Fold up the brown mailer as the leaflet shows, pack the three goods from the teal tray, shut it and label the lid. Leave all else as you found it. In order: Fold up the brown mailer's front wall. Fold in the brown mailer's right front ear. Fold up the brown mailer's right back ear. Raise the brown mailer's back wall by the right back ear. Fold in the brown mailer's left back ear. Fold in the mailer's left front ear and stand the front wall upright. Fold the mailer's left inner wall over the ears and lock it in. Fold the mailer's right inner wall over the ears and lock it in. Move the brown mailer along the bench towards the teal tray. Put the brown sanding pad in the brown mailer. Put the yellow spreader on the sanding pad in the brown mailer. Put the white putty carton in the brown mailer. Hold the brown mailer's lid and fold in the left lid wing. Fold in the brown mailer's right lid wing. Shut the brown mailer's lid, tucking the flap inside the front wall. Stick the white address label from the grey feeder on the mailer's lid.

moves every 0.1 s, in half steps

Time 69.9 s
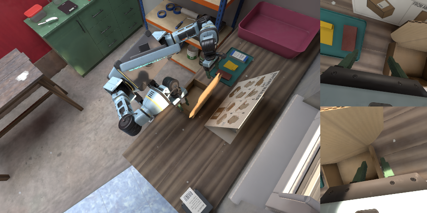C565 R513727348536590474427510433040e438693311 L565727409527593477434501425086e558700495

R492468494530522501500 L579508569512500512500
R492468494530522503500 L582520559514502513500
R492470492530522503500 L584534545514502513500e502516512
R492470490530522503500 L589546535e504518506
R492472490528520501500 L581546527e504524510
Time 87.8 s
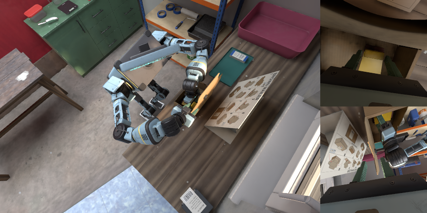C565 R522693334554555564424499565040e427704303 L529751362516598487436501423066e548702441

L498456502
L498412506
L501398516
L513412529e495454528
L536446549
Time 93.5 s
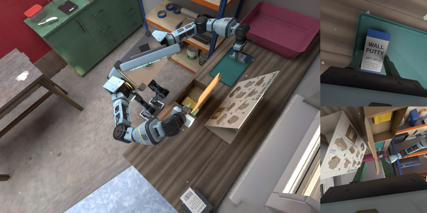C565 R522693334554555564424499565040e427704303 L624752461516598487435500424058e556716515

hold
hold
L498454498
L492412492
L469402473
L446424454e494466494
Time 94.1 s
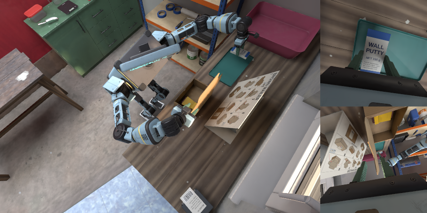C565 R522693334554555564424499565040e427704303 L620736457516598487435500424058e556711512

L432442441
L426456435
L421472431498500502500
L419486429
L417496429e503490484
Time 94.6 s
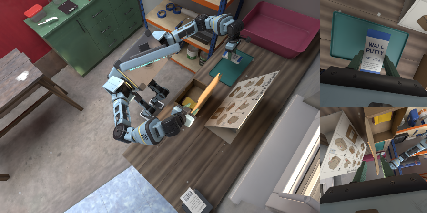C565 R522693334554555564424499565040e426704303 L599727439516598487435500424058e556707509

L417502429e503484478
L415502427
L417502427
L419502423
L421502421498500502500e506482446
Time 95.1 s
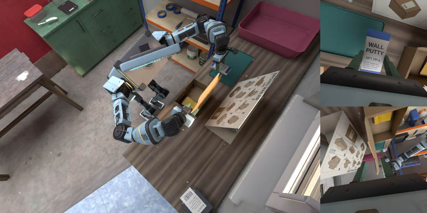C565 R522693334554555564424499565040e427704303 L578728421517598487435501424058e558703500

L425502419e504480436
L429500417e503482428
L429502417500502502500e499482424
L429502415e493478420
L429500415
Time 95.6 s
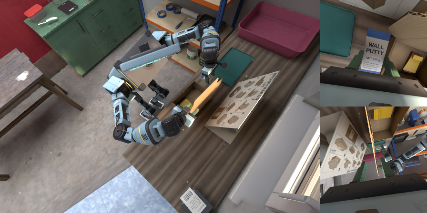C565 R522693334554555564424499565040e427704303 L559729399516598487435501424058e558698480

L429500415
L429502415
L435502421498500502500e475486419
L460500452e482488453
L487500483
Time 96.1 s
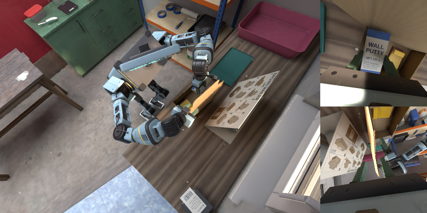C565 R522693334554555564424499565040e427704303 L542730378516598487436500424058e553694459

hold
hold
L478514495500514500500
L458534488500526500500
L468554489500524500500
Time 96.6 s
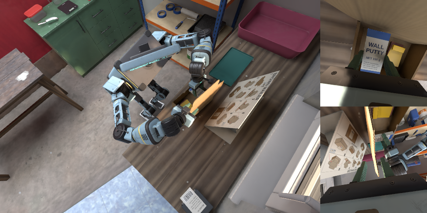C565 R522693334554555564424499565040e427704303 L538734377514598485428500430058e553696458

L488564494500514500500
L500570498
L502566496e510528502
L502556496e506520500
L500542498500500500513
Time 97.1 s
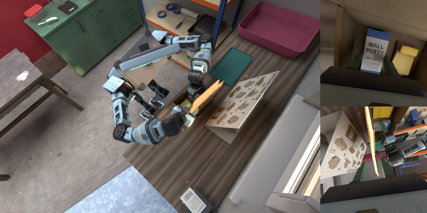C565 R522693334554555564424499565040e426704303 L537752376513598484424500435058e556704457

L502524500
hold
L502508500500500500500
hold
L500500500
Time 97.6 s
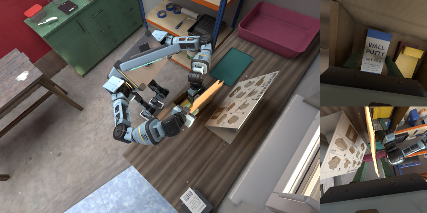C565 R522693334554555564424499565040e427704303 L537754376513598484424500435071e556706457

hold
hold
hold
L500456500
L502412500
L502392504
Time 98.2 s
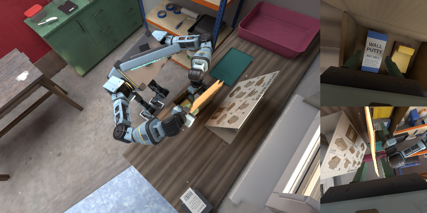C565 R522693334554555564424499565040e427704303 L537747376513598484424500435071e555702457

L506404510500502500460e486452507
L517426525494510500460
R500502502500502500500 L529452537488520500460
R500516508500512500500 L536474543482526499460
R497532514500522500500 L536484545480530499464
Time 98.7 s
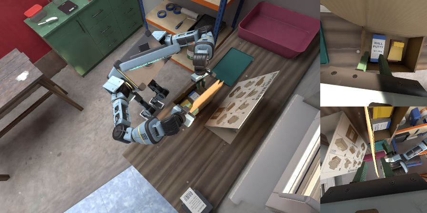C565 R522694335557555562427499568040e425705303 L542727383511596474416495446022e557697468

R503538520500520498500 L534488545480530497500
R513534525500512498500 L534488545482530497500
R521528523 L536488545482530499500e509530578
R523522521500500500460 L536488545480530499500e505532578
R514512513 L534488545480530499500e501534574
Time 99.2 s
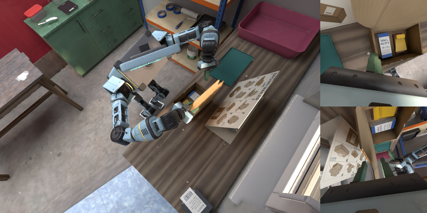C565 R525702340563554556434500575039e422708301 L551724394502590457405488471000e560706490

R504502504 L534488545482530499500e497530566
R500500500 L534488545482530499500
L534488545482530499500
L538488541482530499500
L539488533482528499500
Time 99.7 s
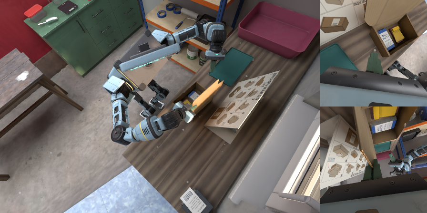C565 R526703341563554556434500575002e422708301 L561720407485580442401485506000e559715506

L523494519488518500500
L508498506
hold
hold
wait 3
R500498500
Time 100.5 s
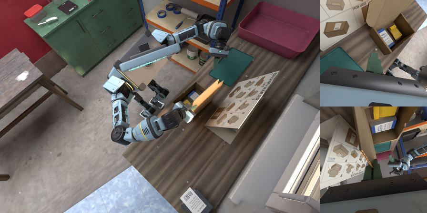C565 R526703341563554556434500575002e422708301 L564719410480577439402485514000e558717508

hold
hold
R504496508500498500500
R511496516500494500500
R517496523500490500500
R519498525500488500500
